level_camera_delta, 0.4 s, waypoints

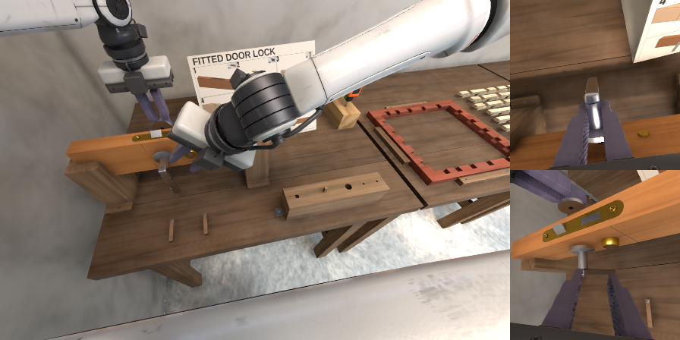R -150 319 263, -62 72 30, 75 66 -1, 35. L -246 347 408, 1 100 0, 98 -1 20, 17. Base. Head -10 53. Camera 519, 0 80 60, 100 0 0

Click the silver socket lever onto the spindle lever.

R455520520526499501500 L500524496501500500484 B500500500
